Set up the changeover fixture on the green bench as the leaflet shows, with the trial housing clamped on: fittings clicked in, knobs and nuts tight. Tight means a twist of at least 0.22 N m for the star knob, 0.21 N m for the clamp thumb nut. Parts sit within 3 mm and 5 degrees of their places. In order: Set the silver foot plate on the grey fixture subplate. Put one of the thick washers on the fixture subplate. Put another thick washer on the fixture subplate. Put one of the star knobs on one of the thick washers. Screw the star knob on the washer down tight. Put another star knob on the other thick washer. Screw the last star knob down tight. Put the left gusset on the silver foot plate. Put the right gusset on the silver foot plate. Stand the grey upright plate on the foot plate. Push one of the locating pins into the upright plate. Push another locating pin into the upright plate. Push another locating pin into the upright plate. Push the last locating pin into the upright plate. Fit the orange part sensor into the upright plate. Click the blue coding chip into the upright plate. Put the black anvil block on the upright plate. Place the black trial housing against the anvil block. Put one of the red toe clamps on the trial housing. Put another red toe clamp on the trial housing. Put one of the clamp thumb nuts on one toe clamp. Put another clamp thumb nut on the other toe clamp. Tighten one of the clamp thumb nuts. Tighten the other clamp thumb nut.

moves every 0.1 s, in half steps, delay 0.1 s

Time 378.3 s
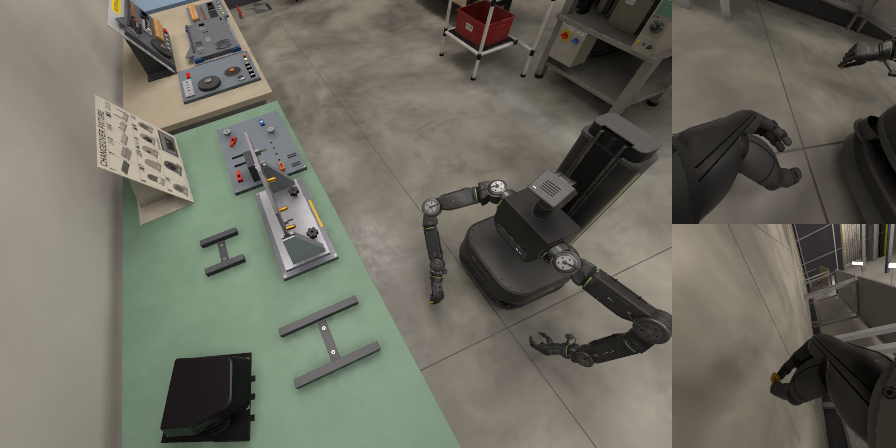C555 R585903399462587469530480407001t513529604i514548605m506538553r491536547l482535543e591830497 L690894347491559580587465536030t512482604i520439606m505439606r492466555l482467550e741793328

R477480560492526460500 L367464467477502543500e488536489
R477480560491526461500 L366464471477500543500e482540484
R478480563491526461500 L364466474478500545500e464540482
R478480563492526463500 L366466478478500545500
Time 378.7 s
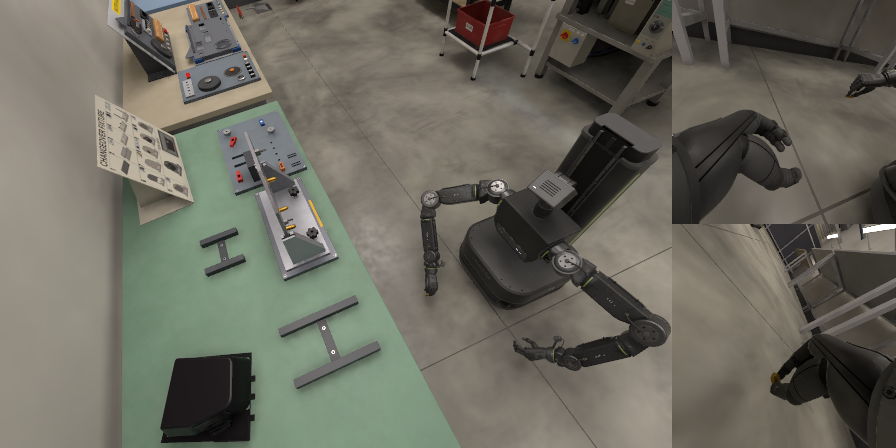C555 R582900410478593470510472405001t513529604i514548605m506538553r491536547l482535543e591827508 L668888341477565573592491537030t512482604i520439606m505439606r492466555l482467550e739798327

R479482561493526461500 L366470481478500545500
R479482561492526460500 L367472484476500544500
R478482563491526461500 L366472488476500544500
R478482563491526461500 L372472490477500543500
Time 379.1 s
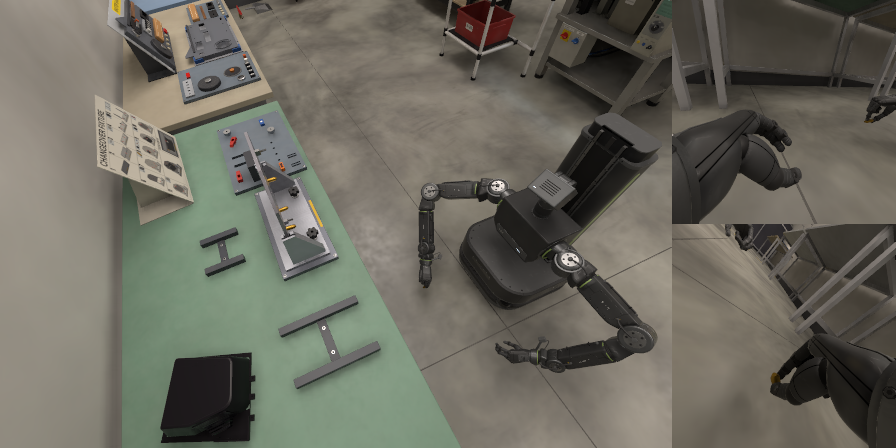C555 R579897420495595468489468406001t513529604i514548605m506538553r491536547l482535543e593822516 L645883337461565565592519536030t512482604i520439606m505439606r492466556l482467550e729804322

R478482563492526463500 L391478491481500538500
R478482563493526461500 L417482493485500528500
R478482563493526461500 L449490496490500517500
R479482564493528461500
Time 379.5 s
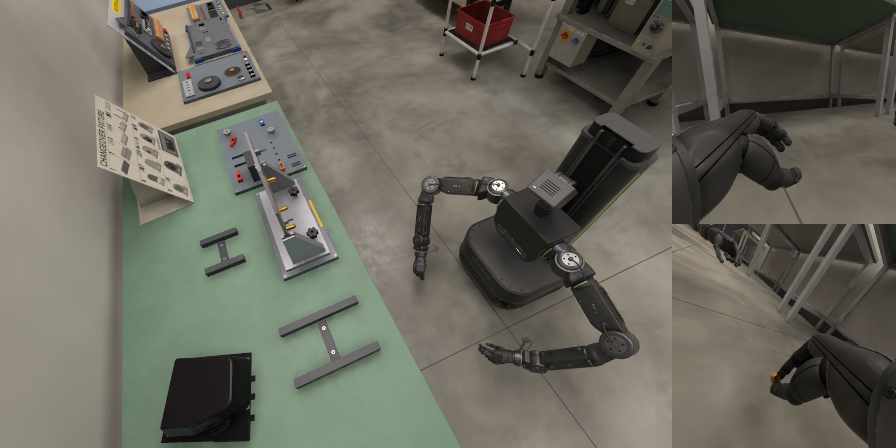C555 R575894430510592463468468411001t513529604i514548605m506538553r491536547l482535543e594817523 L626880335448562559585542531030t512482604i520439606m505439606r492466556l482467550e716808318

R479482564492528460500
R480482562491526461500 L498498499499498502500
R480484562491526461500 L500498500
R480484562492526463500
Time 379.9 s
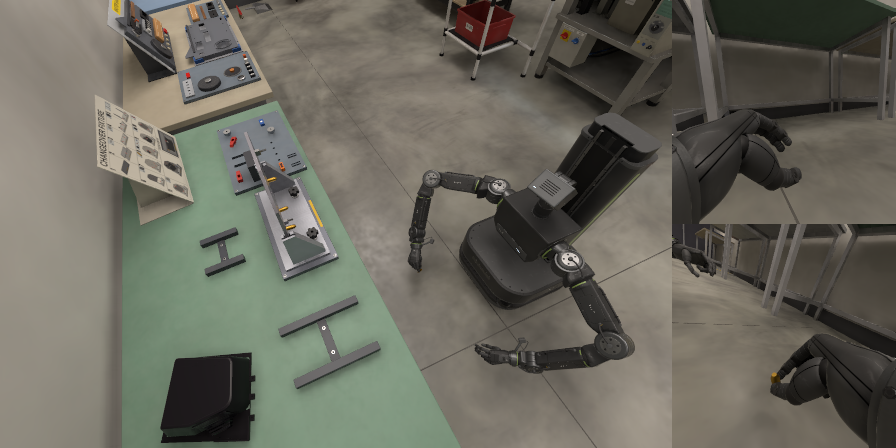C555 R572891440525586456447474419001t513529604i514548605m506538553r491536547l482535543e595811529 L623879335446562557584546530030t512482604i520439606m505439606r492466556l482467550e713808318

R480484562493526461500e515480528
R480484562493526461500
R480484562493526461500
R482486560492524463500e519488528
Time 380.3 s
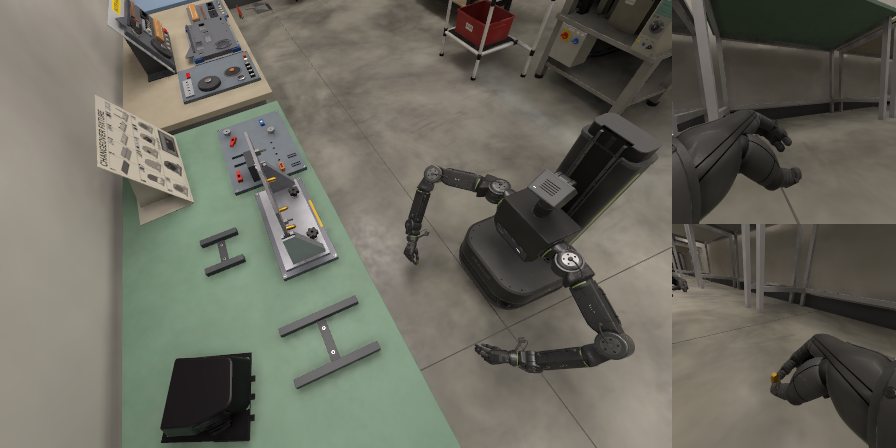C555 R569888450536578448431484429001t513529604i514548605m506538553r491536547l482535543e598807533 L623879335445562557583546531030t512482604i520439606m505439606r492466555l482467550e713808318

R484486550492520470500
R488490538495514477500
R494494523498508486500
hold
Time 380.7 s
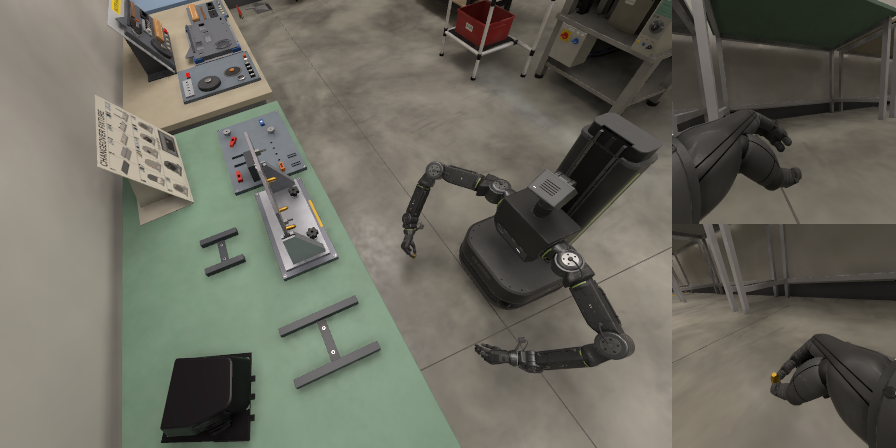C555 R567886459542568440421495439001t512529604i514548605m506538553r491536547l482535543e600805537 L623879335445562557583546531030t512482604i520439606m505439606r492466556l482467550e713808318

hold
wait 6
L501498498
hold
hold
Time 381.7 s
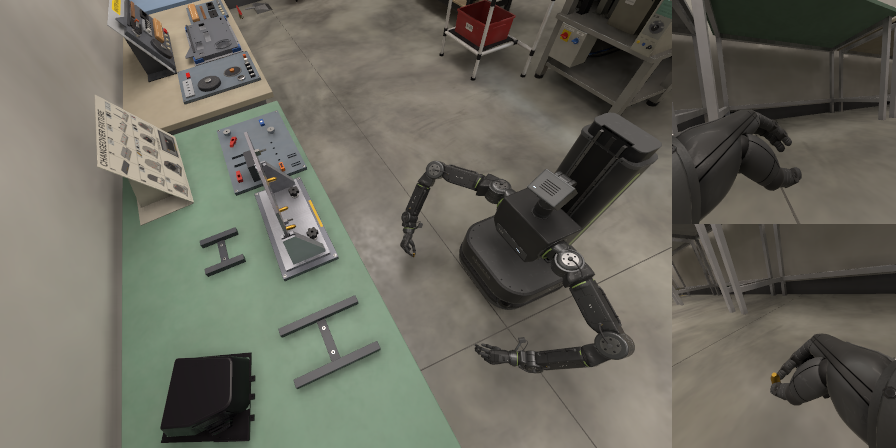C555 R566886460543566439420498440001t512529604i514548605m506538553r491536547l482535543e600805537 L623879335445562557583546531030t512482604i520439606m505439606r492466556l482467550e713808318

hold
R500498500
R500494500t503511496 L500496500
R500488500e503494502 L500490500e502494501
R500482500e503486502 L500480500e500488500
R500474500e502476501 L500472500e500476500
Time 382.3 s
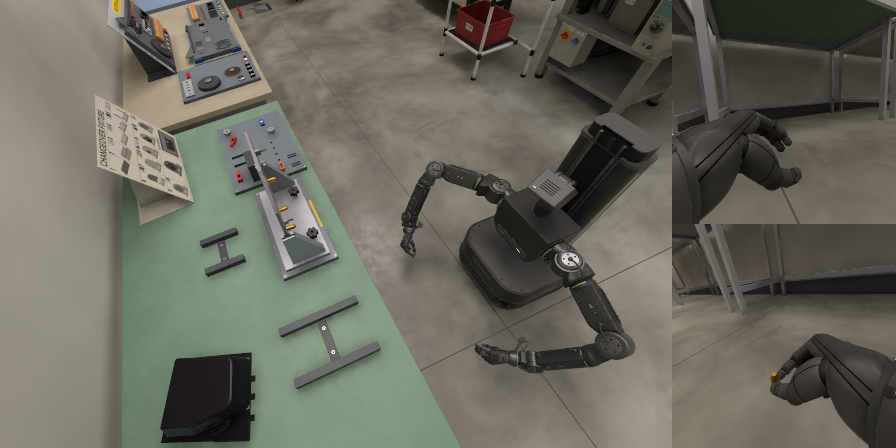C555 R566885460543566439420498440001t513529604i514548605m506538553r491536547l482535543e601804538 L623878335445562557583546531030t512482604i520439606m505439606r492466556l482467550e714808318

R500466500e500468500 L500464500e500466500
R500456500e500458500 L500456500e500458500
R500448500e500450500 L502450501e500452500
R502442501e502444501 L502442501e503448500
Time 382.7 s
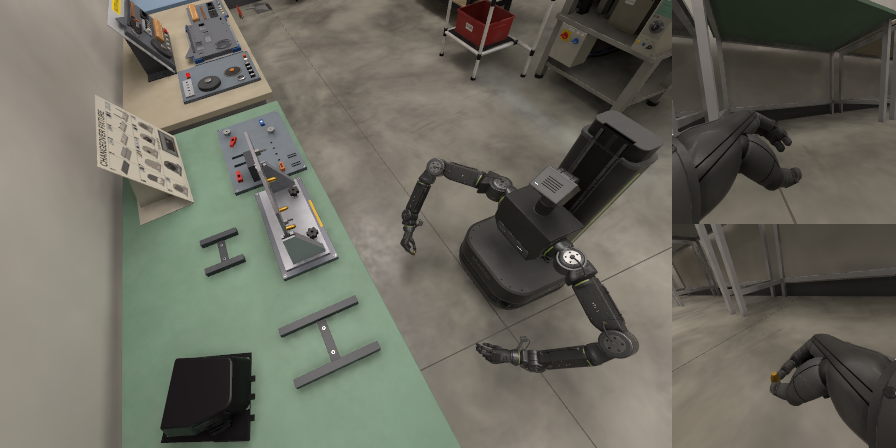C555 R566880460543566439420498440001t514529604i514548605m506538553r491536547l482535543e601800538 L623873335445562557583546531030t512482604i520439606m505439606r492466556l482467550e714803318

R502436501e502442504 L500438500e507446500
R500444500t500511497e500448503 L500444500e504450501
R500450500e500454500 L500452500e500456500
R500454500e498456499 L500454500e500456500
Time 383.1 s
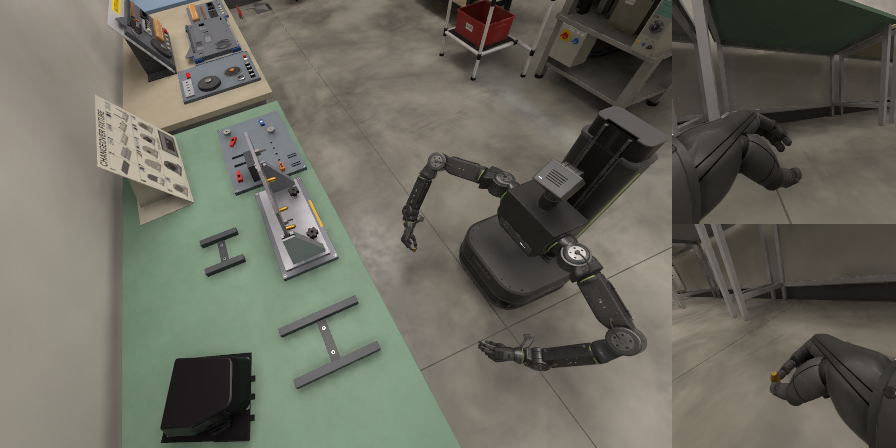C555 R566870460543567439420498440001t514529604i514548605m506538553r491536547l482535543e601790538 L623864335445562556583546531030t512482604i520439606m505439606r492466556l482467550e715794318

R500454500e500456500 L502454501e500456500
R500454500e500456500 L502454501e500456500
R502456501e500456500 L502454501e500456500
R502458501e498458499 L500456500e497458500
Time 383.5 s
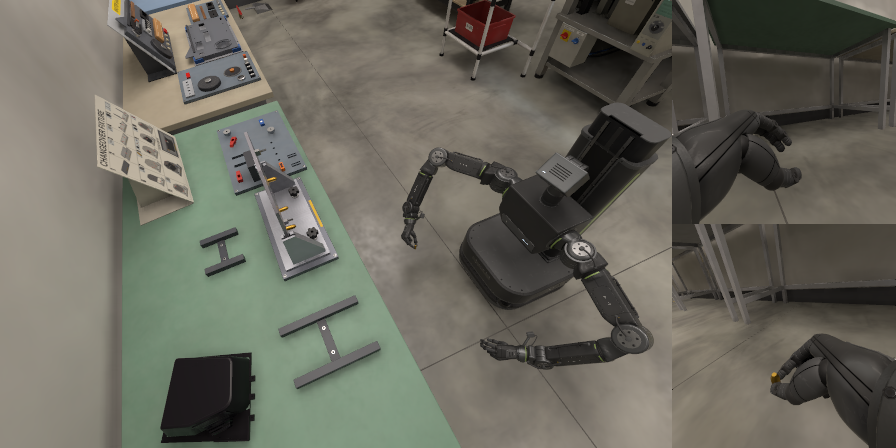C555 R566863460543566439420498440001t513529605i514548605m506538553r491536547l482535543e601783538 L623856335445562557583546531030t512482604i520439606m505439606r492466556l482467550e715787318

R502456501e498456499 L500456500e497456500
R500450500e498452499 L500452500e497454500
R500448500e498450499 L500448500e497450500
R500444500e498446499 L500444500e498446499
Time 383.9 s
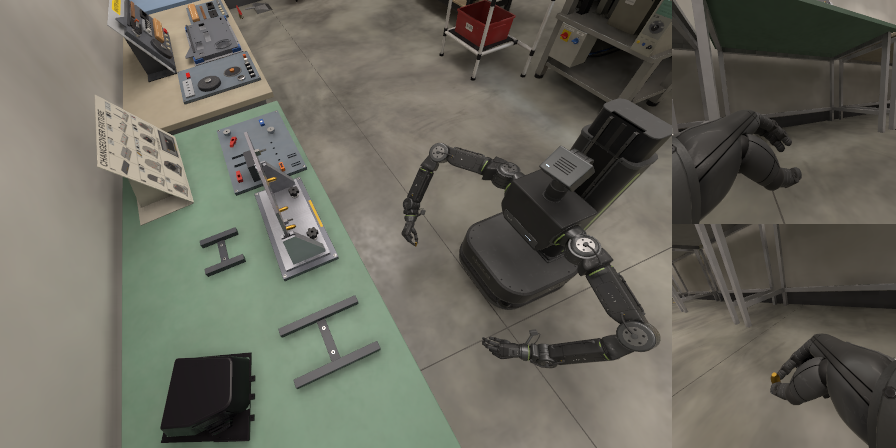C555 R566856460543566439420498440001t513529605i514548605m506538553r491536547l482535543e601776538 L623849335445562557583546531030t512482604i520439606m505439606r492466555l482467550e715780318

R500450500e498450499 L500448500e497450500
R501450498e498450499 L500450500e497450500
R501448498e500448500 L502448501e498448499
R500448500e500450500 L502448501e498450499
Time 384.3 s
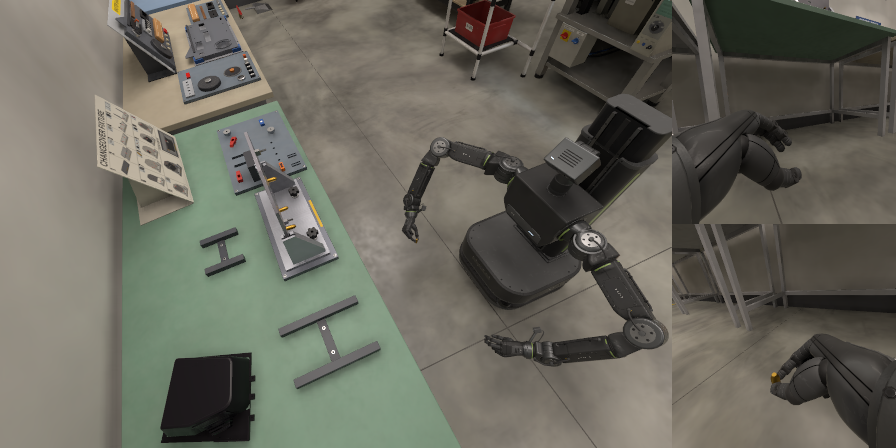C555 R566847460543566439420498440001t513529605i514548605m506538553r491536547l482535543e601767538 L623840335445562557583546531030t512482604i520439606m505439606r492466556l482467550e715771318

R500452500e500454500 L499450502e500456500
R502456501e500458500 L500456500e500460500
R502456501e500458500 L500458500e500460500
R502456501e500458500 L502458501e500460500
